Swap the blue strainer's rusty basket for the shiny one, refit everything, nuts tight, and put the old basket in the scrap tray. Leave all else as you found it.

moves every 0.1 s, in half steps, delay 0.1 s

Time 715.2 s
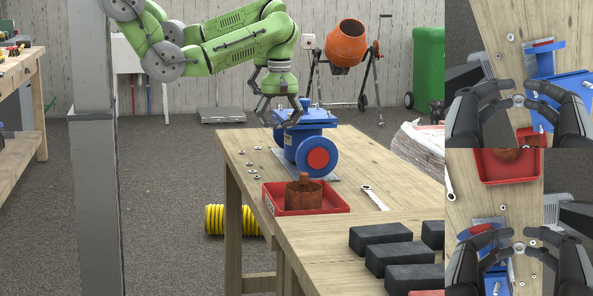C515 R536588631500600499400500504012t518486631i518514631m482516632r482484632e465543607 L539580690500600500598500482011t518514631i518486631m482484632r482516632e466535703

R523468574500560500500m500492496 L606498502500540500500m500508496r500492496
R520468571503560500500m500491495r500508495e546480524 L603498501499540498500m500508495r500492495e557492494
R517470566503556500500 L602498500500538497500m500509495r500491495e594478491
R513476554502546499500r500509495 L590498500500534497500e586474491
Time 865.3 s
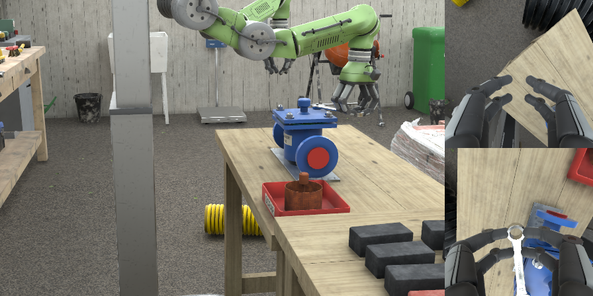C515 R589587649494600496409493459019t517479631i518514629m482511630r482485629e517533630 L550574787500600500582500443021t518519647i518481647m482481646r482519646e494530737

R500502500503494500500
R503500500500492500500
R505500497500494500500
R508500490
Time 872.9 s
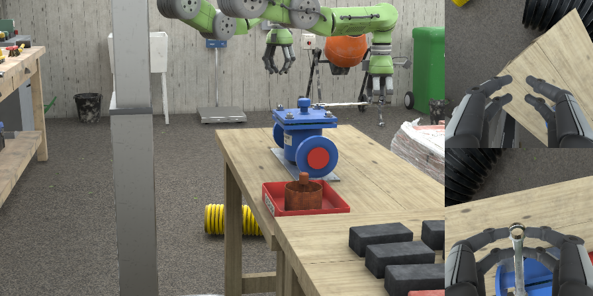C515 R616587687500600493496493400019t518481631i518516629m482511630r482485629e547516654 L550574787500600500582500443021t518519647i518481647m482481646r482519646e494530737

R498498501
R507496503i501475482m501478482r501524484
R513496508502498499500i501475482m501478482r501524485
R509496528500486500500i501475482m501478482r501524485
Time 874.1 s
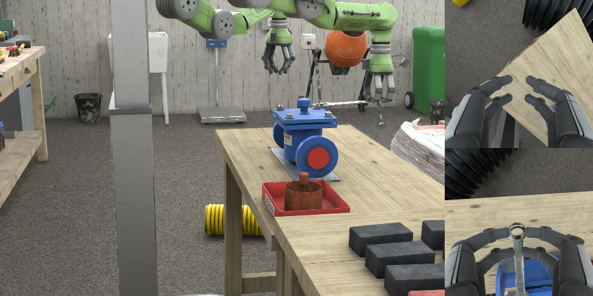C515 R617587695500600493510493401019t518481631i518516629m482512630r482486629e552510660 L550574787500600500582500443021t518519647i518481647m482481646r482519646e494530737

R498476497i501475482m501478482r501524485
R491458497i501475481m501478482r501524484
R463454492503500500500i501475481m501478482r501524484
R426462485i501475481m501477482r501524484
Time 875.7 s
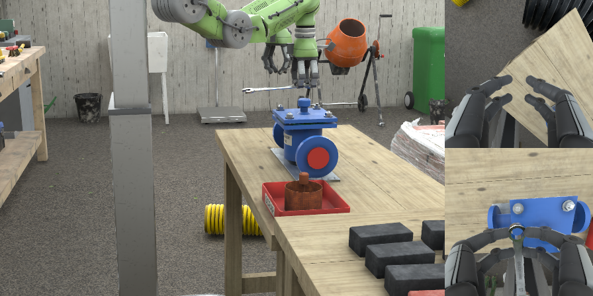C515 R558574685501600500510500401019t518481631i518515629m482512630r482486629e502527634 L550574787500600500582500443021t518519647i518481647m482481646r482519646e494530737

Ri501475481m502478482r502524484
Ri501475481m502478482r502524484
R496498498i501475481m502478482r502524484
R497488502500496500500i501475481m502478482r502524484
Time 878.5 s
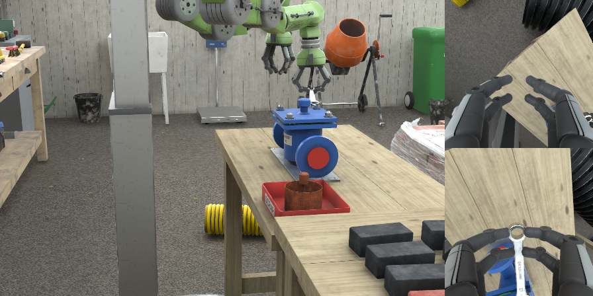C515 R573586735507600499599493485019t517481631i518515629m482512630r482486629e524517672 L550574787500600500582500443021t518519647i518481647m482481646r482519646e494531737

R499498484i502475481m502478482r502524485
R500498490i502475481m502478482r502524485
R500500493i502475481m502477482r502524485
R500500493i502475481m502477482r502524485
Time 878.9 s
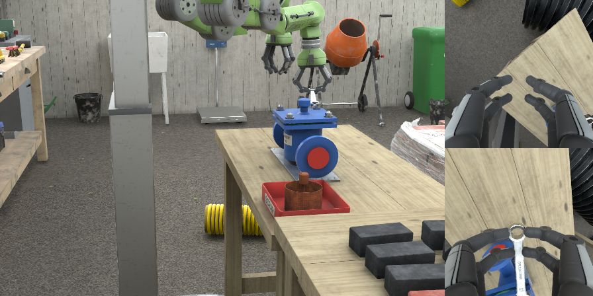C515 R574586733507600499599493485019t517481631i518515629m482512630r482486629e524518671 L550574787500600500582500443021t518519647i518481647m482481646r482519646e494531737

R501498492i502475481m502477482r502524485
R506498491500502500500i502475481m502477482r502524485
R513496494500506500500i502475481m502478482r502524485
R519498492500512500500i502475481m502478483r502524485
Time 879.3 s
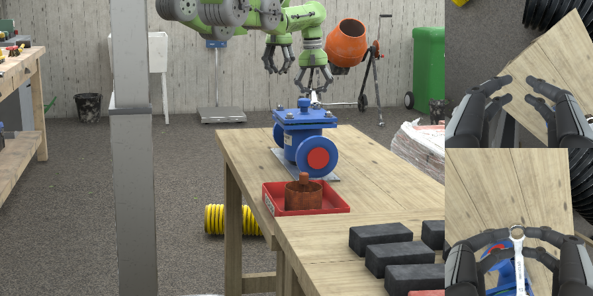C515 R575586732507600499598493483019t517481631i518516629m482512630r482486629e525517671 L550574787500600500582500443021t518519647i518481647m482481646r482519646e494531737

R525498490500516500500i502475481m502478483r502524485
R525498490500516500500i502475481m502478483r502524485
R522498490500516500500i502475481m502478483r502524485
R511496492i502475481m502478483r502524485
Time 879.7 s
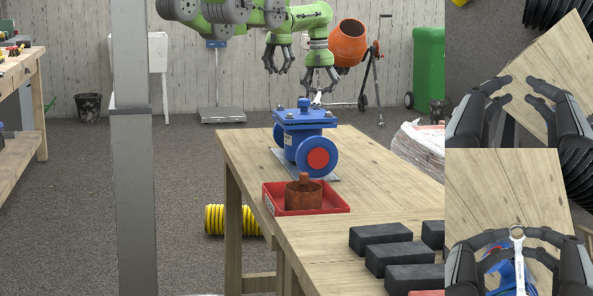C515 R581587730506600498595493471019t517481631i518516629m482512630r482486629e528516671 L550574787500600500582500443021t518519647i518481647m482481646r482519646e494531737

R495496493499498498500i502475481m502478483r502524485
R487496495499492498500i502475480m502478482r502524484
Ri502475481m502478483r502524485
Ri502475481m502478483r502524485
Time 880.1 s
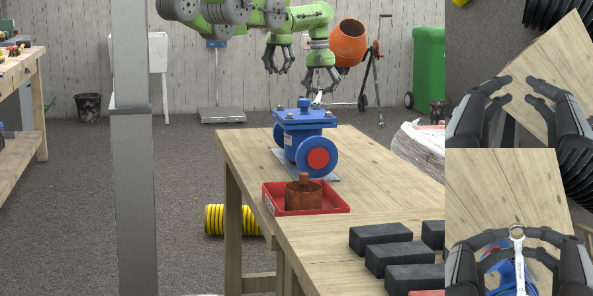C515 R580586730507600498596492473019t517481631i518515629m482512630r482486629e527517670 L550574787500600500582500443021t518519647i518481647m482481646r482519646e494531737

Ri502475481m502478483r502524485
Ri502475481m502478483r502524485
Ri502475481m502478483r502524485
Ri502475481m502478483r502524485
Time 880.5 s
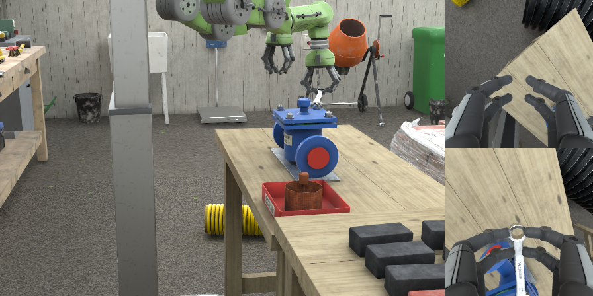C515 R580587730507600498596493473019t517481631i518516629m482512630r482486629e527517671 L550574787500600500582500443021t518519647i518481647m482481646r482519646e494531737

R495498493500498500500i502475481m502478483r502524485
R493500490i502475481m502478483r502524485
R496500488i502475481m502478483r502524485
R504500488498502501500t501517490i502475480m502477482r502524485
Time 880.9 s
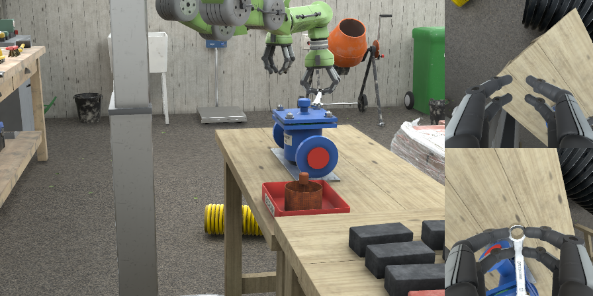C515 R579587729507600498596493474019t517481631i518515629m482512630r482486629e527518669 L550574787500600500582500443021t518519647i518481647m482481646r482519646e494531737

R512500486498510501500i502475480m502478482r502524485
R519500489500514500500i502475480m502478482r502524484
R525500490500516500500i502475481m502478483r502524485
R526498489500514500500i502475480m502478483r502524485
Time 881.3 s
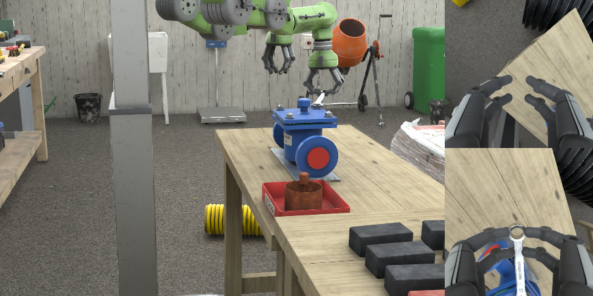C515 R583588727506600497594494466019t518481631i518515629m482512630r482486629e529517670 L550574787500600500582500443021t518519647i518481647m482481646r482519646e494531737

R525496490i502476481m502478483r502524485
R520496491500504497500i502477481m502478483r502524485
Rt500519488i500478485m500478482r500525483
hold
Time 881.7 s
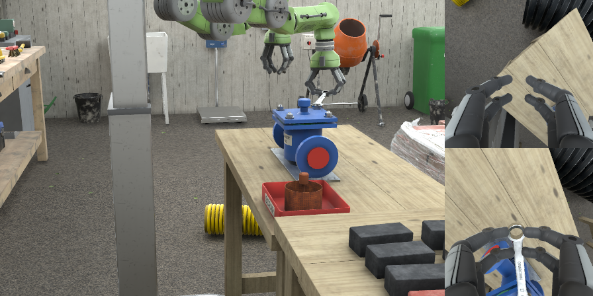C515 R583588727506600497593494463019t519480631i518514629m482511630r482485629e530517670 L549574787500600500582500443021t518519647i518481647m482481646r482519646e494531737

R519496492499504498500
R526496489499510498500
R534496486500514497500
R531496485500512497500
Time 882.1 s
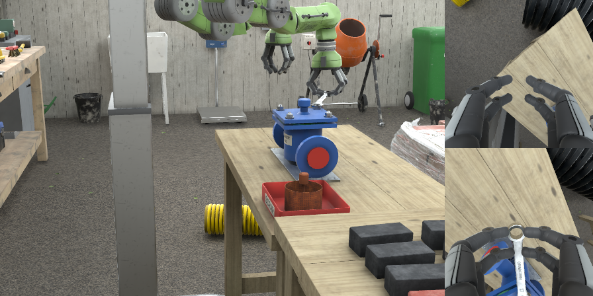C515 R585588726506600497591493459019t519480631i518514629m482511630r482485629e532516670 L549574787500600500582500443021t518519647i518481647m482481646r482519646e494531737

hold
hold
hold
R527494486502510499500
R535494480502516499500
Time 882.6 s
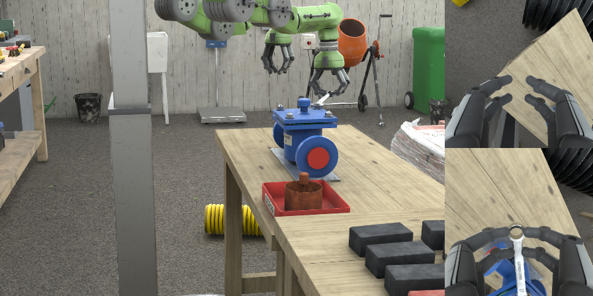C515 R586588726506600497590493457019t519480631i518514629m482511630r482485629e532516670 L549574787500600500582500443021t518519647i518481647m482481646r482519646e494531737

R532496483499514498500
R522498487
hold
hold
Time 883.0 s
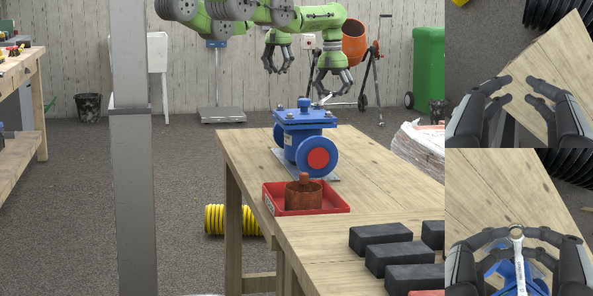C515 R589588724505600496587493451019t519480631i518514629m482511630r482485629e534516670 L549574787500600500582500443021t518519647i518481647m482481646r482519646e494531737

R527496483500510497500
R534496479500516497500
R532496480500514500500
R523496484
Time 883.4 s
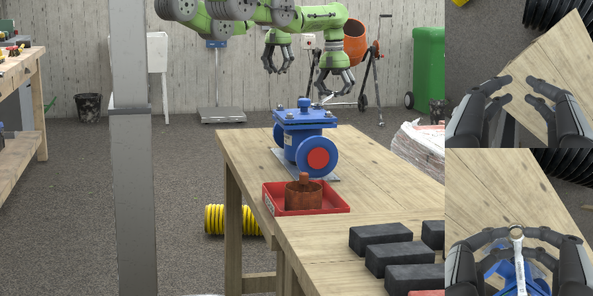C515 R591587723506600496584493446019t519480631i518514629m482511630r482485629e535515670 L549574787500600500582500443021t518519647i518481647m482481646r482519646e494531737

hold
hold
R525496483500510497500
R533496477500516497500
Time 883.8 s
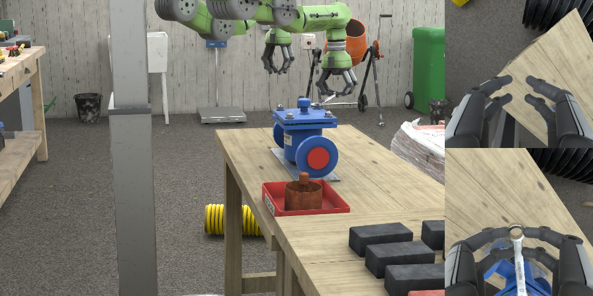C515 R591588723505600496583494444019t519479631i518514629m482511630r482485629e536515670 L549574787500600500582500443021t518519647i518481647m482481646r482519646e494531737

R530496477499514498500
hold
hold
hold
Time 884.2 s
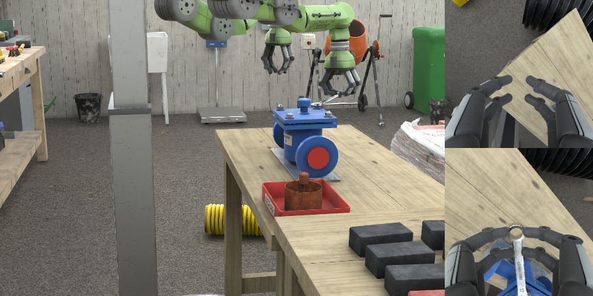C515 R594588721505600496579493439019t519479631i518514629m482511630r482485629e537515669 L549574787500600500582500443021t518519647i518481647m482481646r482519646e494531737

R525496480499510498500
R532496473499516498500
R529496475502514499500
R526496477
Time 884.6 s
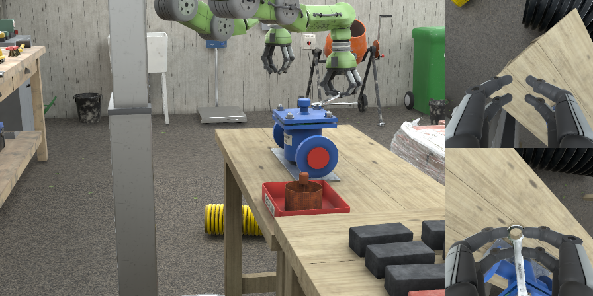C515 R595587721505600495576494435019t519478631i518512629m482510630r482484629e538515669 L549574788500600500582500443021t518519647i518481647m482481646r482519646e494531737

hold
hold
R515498487499500498500
R505498494499494498500
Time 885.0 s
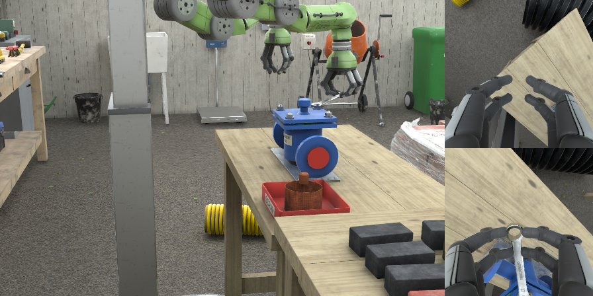C515 R595587720505600496576494435019t519477631i518512629m482510630r482484629e537515669 L549574788500600500582500443021t518519647i518481647m482481646r482519646e494531737

R499496498499492498500
R492496503499490498500
R495496506
R500496510
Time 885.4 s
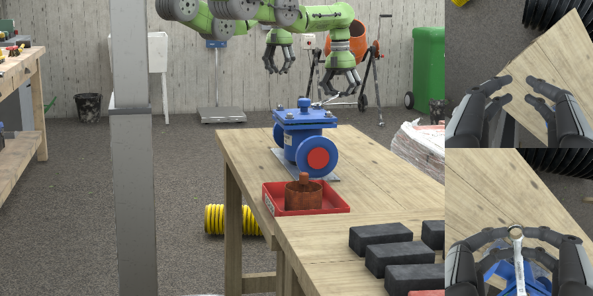C515 R594588721506600496580493440019t519480631i518514629m482511630r482484629e536515670 L550574787500600500582500443021t518519647i518481647m482481646r482519646e494531737

R505494518500500500500
R510490525
R515488531
R512490528
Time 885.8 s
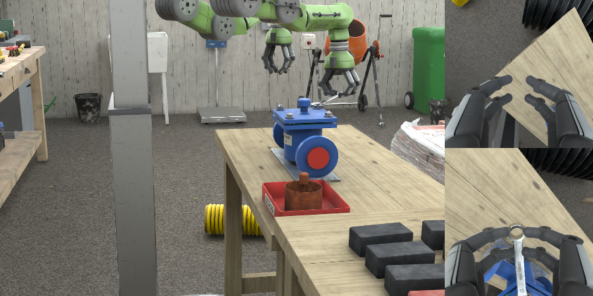C515 R594587724506600495580493440019t519480630i518515629m482512630r482485629e538512673 L549574786500600500582500443021t518519647i518481647m482481646r482519646e494531737

R509490520
hold
R494496495
hold
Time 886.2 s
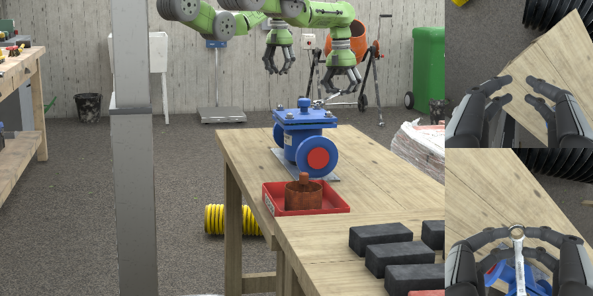C515 R596587728506600495580493441019t519481630i518515629m482512630r482486629e539510675 L550574788500600500582500443021t518519647i518481647m482481646r482519646e494531737

R494494492
R498476497
R498460494500502500500
R500454468500518500500
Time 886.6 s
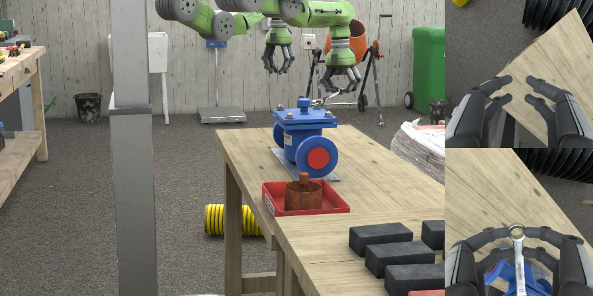C515 R596584727506600496580493440019t519481630i518515629m482512630r482486629e539509674 L550574787500600500582500443021t518519647i518481647m482481646r482519646e494531737

R499460435498538501500
R498470409500552503500
R497480395500560503500
R497486390498562501500
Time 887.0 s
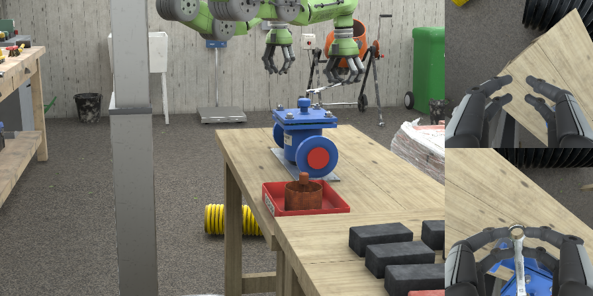C515 R596576714504600495560494420019t519481630i518515629m482512630r482486629e535515663 L550574787500600500582500443021t518519647i518481647m482481646r482519646e494531737

R499488393498562501500
R500490395498562501500
R500488395498564501500
R499488393497564502500
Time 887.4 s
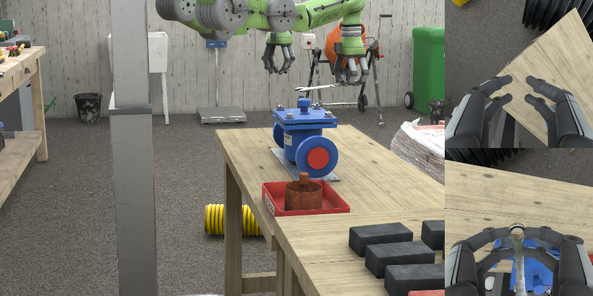C515 R596574691502600494519494402019t519481630i518515629m482512630r482486629e531519650 L550574787500600500582500443021t518519647i518481647m482481646r482519646e494531737

R498488392497564502500
R499490391498564501500
R501488392498562501500
R500488395498562501500
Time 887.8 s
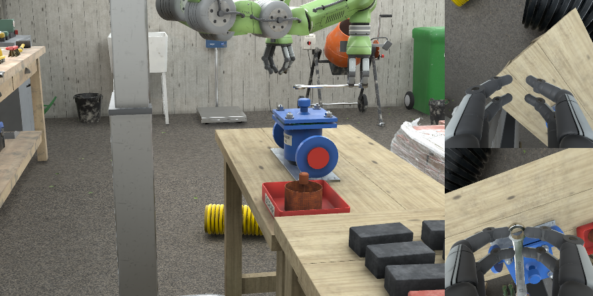C515 R596572669499600494473494404019t519481630i518515629m482512630r482486629e527522640 L550574787500600500582500443021t518519647i518481647m482481646r482519646e494531737

R499488401498558501500
R498492421500546503500
R498494445500532503500
R498496472498516501500
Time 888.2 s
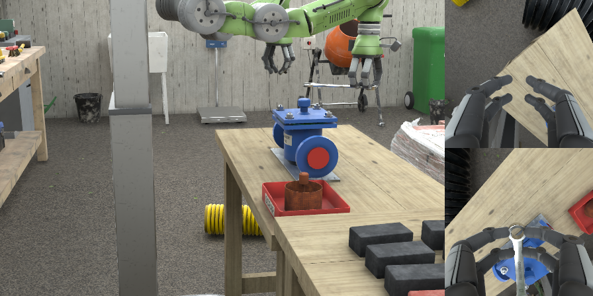C515 R596570651496600495439494421019t519481630i518515629m482512630r482486629e526522633 L550574787500600500582500443021t518519647i518481647m482481646r482519646e494531737

hold
R499500498
hold
B500499500
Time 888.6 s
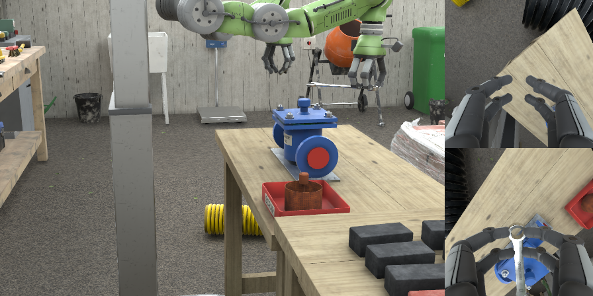C515 R596570649496600494436493423019t519481630i518515629m482512630r482486629e526522633 L550574787500600500582500443021t518519647i518481647m482481646r482519646e494531737

B496492500
B488479499
B479466499
B475459499
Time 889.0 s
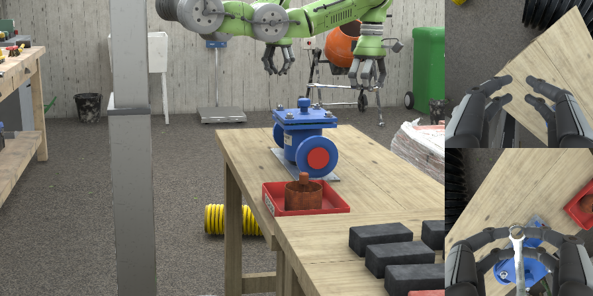C515 R595570645495600493436492423019t519481630i518515629m482512630r482486629e522522624 L549575783500600499582500443021t518519647i518481647m482481646r482519646e490531728

B476460499
R494496492503500500500 B481468499
B490483499
hold
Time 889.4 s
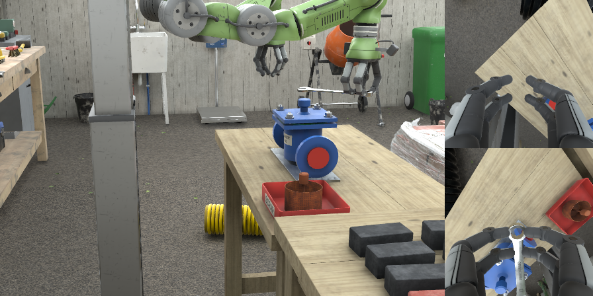C515 R586569623496600496436494424019t519481630i518515629m482512630r482486629e516522609 L539572761501600501582500443021t518519647i518481647m482481646r482519646e485531714

Rt500517490i500477484
hold
hold
hold
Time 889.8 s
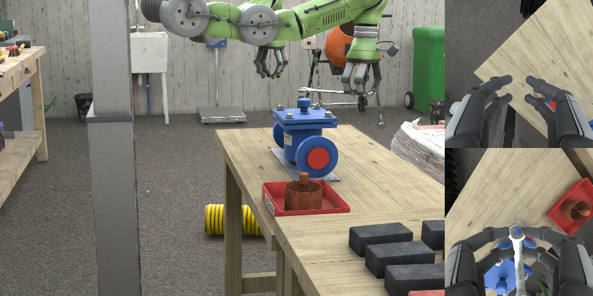C515 R588570629495600494436492424019t519481630i518515629m482512630r482486629e517522611 L542575767500600499582500443021t518519647i518481647m482481646r482519646e485531715

hold
hold
hold
hold
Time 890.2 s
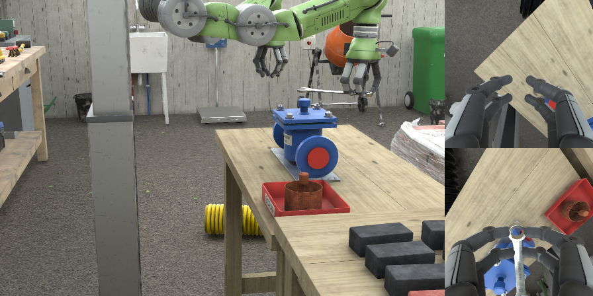C515 R586569625496600495436494424019t519481630i518515629m482512630r482486629e516522610 L540573763500600500582500443021t518519647i518481647m482481646r482519646e485531714

hold
R501514504
R498530501
R499540498
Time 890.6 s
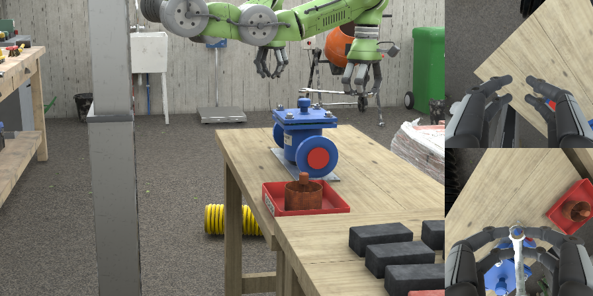C515 R588572627495600494436493424019t519481630i518515629m482512630r482486629e517524610 L541574765500600500582500443021t518519647i518481647m482481646r482519646e485531715

R499542498
R499540498 L498498497
R500538500
R500534500
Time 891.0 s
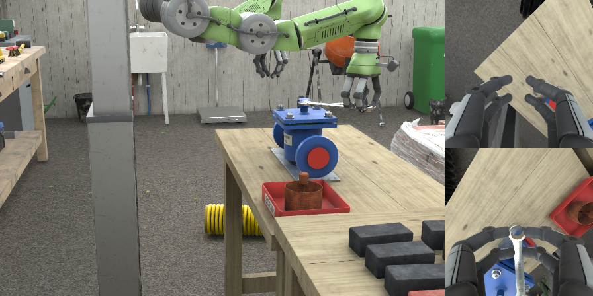C515 R588581627495600495436493424019t520481630i518515629m482512630r482486629e517529610 L541574764500600500582500443021t518519647i518481647m482481646r482519646e485531715

R497526500
R494516499
R493510500
hold
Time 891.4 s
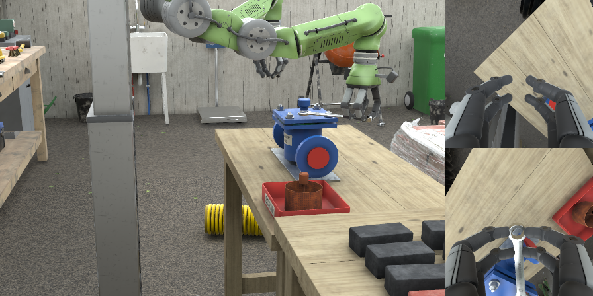C515 R588586627495600495436493424019t520481630i518516629m482512630r482486629e516531610 L541574764500600500582500443021t518519647i518481647m482481646r482519646e485531715

hold
hold
R490498500500498500500
R481498501
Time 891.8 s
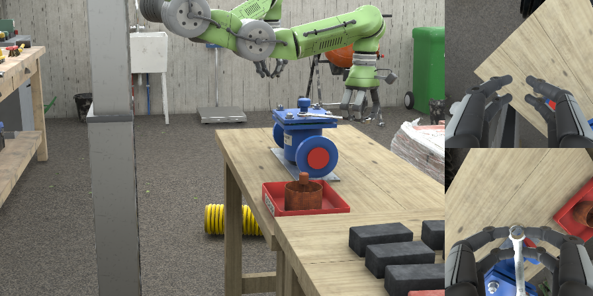C515 R587587627495600495436493423019t520481630i518516629m482512630r482486629e515531610 L541574764500600500582500443021t518519647i518481647m482481646r482519646e485531715

R480498502
R485496503
R490496502
R491498501501498502500
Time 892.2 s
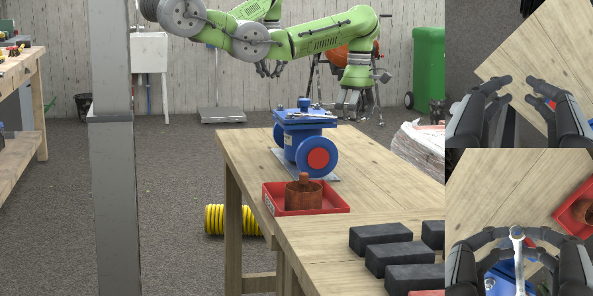C515 R584586628496600494437493423019t520481630i518516629m482512630r482486629e513532610 L541574764500600500582500443021t518519647i518481647m482481646r482519646e485531715

R493500500
R493498500
R494498499
R492498496
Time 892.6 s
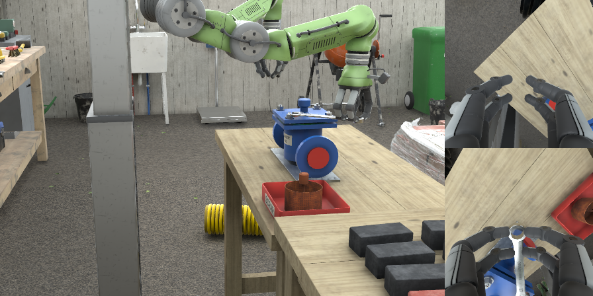C515 R583587628496600495437493422019t520481630i518515629m482512630r482486629e512532610 L541574764500600500582500443021t518519647i518481647m482481646r482519646e485531715

R488498489501504502500
R484498484501510502500
R480500482500514500500
R476498480500516500500t499516491i501476483m501477481r501525484
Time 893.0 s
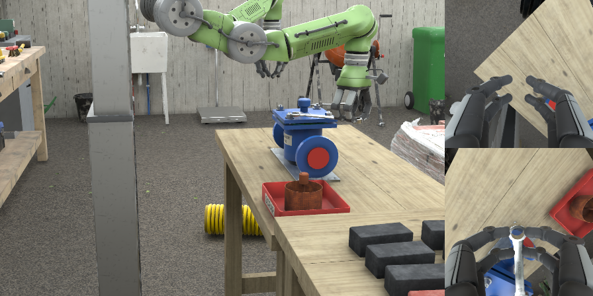C515 R581587625495600495432493427018t520481630i518516629m482512630r482485629e509533608 L541574764500600500582500443021t518519647i518481647m482481646r482519646e485531715

R473498482501516502500
R476500487501514502500
R484500501501504502500
R499498508500496500500
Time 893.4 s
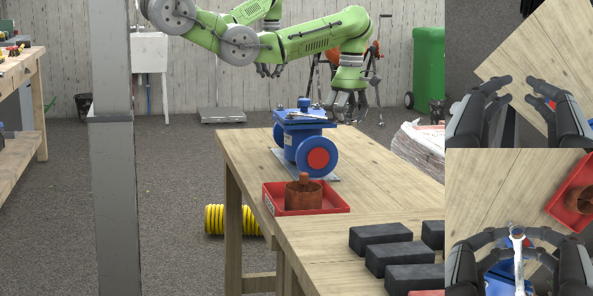C515 R577587623495600496426493433018t519481630i518516629m482512630r482485629e506534607 L541574764500600500582500443021t518519647i518481647m482481646r482519646e485531715

R503498508500494500500
R502498503500496500500
hold
hold
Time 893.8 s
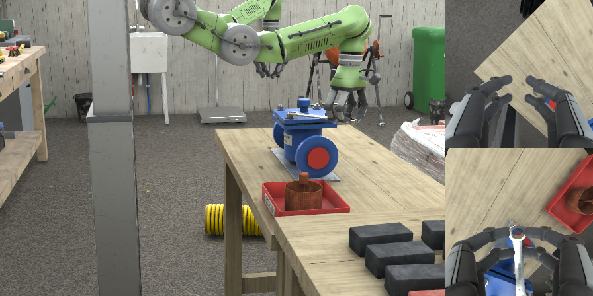C515 R578587624495600495428493431018t519481630i518516629m482512630r482486629e507534608 L541574764500600500582500443021t518519647i518481647m482481646r482519646e485531715

hold
hold
R496498498
hold
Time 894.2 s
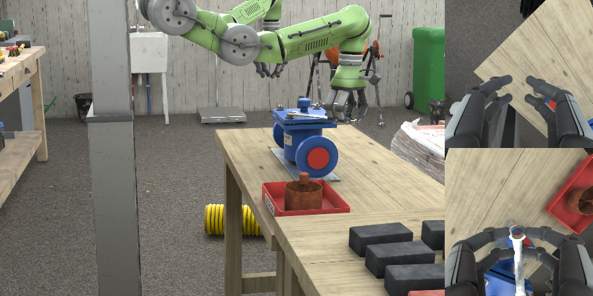C515 R577587624495600495428493431018t519481630i518516629m482512630r482485629e506534608 L541574764500600500582500443021t518519647i518481647m482481646r482519646e485531715

hold
hold
R496500501500498500500
R493502505500496500500
R489502505
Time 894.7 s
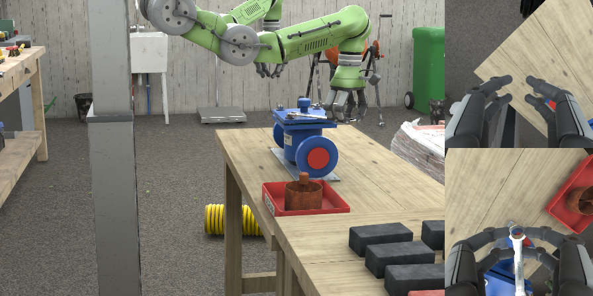C515 R577587625495600495429493430018t519481630i518516629m482512630r482485629e506534608 L541574764500600500582500443021t518519647i518481647m482481646r482519646e485531715

R486502500501502502500
R482500491501508502500
R477500484500514500500
R467500474502524499500
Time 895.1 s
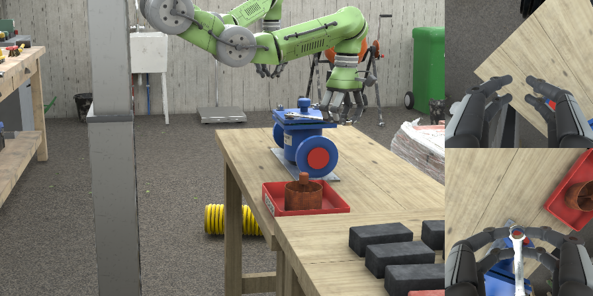C515 R574587624495600495425493434018t519481631i518516629m482512630r482485629e503535607 L541574764500600500582500443021t518519647i518481647m482481646r482519646e485531715

R455500468501532502500
R449500465501536502500
R447500469500538500500
R445498473500538500500
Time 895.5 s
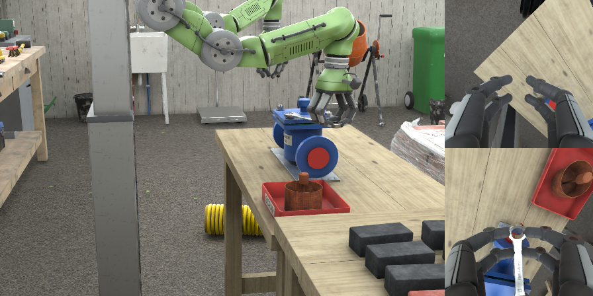C515 R565588617494600497410494457019t519481631i518516629m482511630r482485629e493537603 L541574764500600500582500443021t518519647i518481647m482481646r482519646e485531715

R444498476501536502500
R443500481500536503500
R441500485500536503500
R438500487501536502500
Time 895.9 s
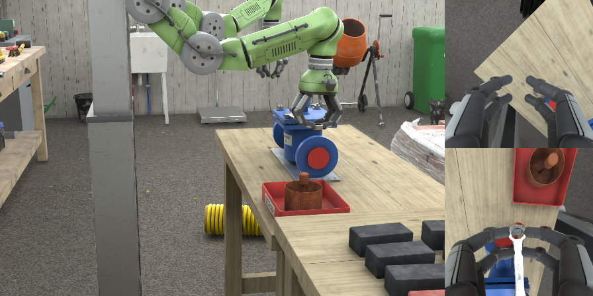C515 R553587614493600499402493483018t519481631i518516629m482511630r482485629e483538601 L541574764500600500582500443021t518519647i518481647m482481646r482519646e485531715

R435502491501538502500
R436500496501538502500
R437500500501536502500
R435502504501536502500
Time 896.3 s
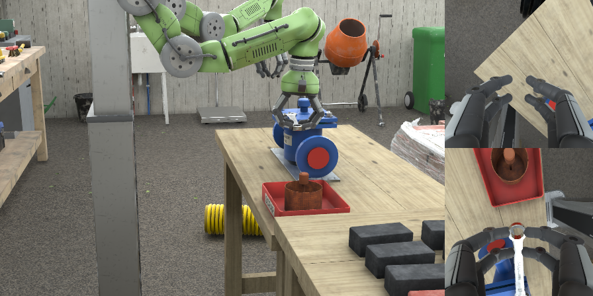C515 R542587613493600501401493511018t519481631i518515629m482511630r482485629e471539599 L541574764500600500582500443021t518519647i518481647m482481646r482519646e485531715

R435502509501538502500i501476484r501525483
R436502513501538502500
R437502517501538502500
R437500522501538502500
